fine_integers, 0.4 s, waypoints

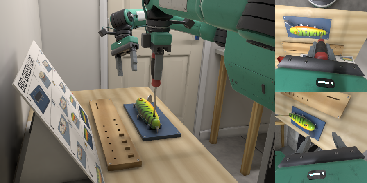R 514 -240 111, 0 50 -86, 50 -75 -44, 70. L 490 19 174, 0 0 -100, 11 99 0, 29. Base. Camera 747 725 387, -26 -90 -34, -96 27 3
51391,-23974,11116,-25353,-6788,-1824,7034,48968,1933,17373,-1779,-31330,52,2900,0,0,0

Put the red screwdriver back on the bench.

51368,-23956,11138,-25351,-6790,-1828,7034,48874,1945,18041,-1719,-31374,56,1867,0,2,2
